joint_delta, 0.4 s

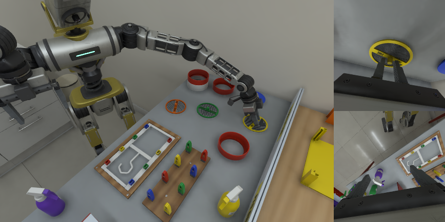R joints 131 49 -103 113 -59 97 -117, 356 -188 314, 0 0 -100, 0 100 0, 110. L joints 71 54 -85 39 81 -46 20, 583 597 25, 43 26 -87, -50 86 1, 24. Torso joints 439. Base. Camera 874 -64 675, -62 35 -70, 52 86 -3

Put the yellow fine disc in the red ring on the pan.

R500501500501500500500500 L510519493538479488543476 B500500500
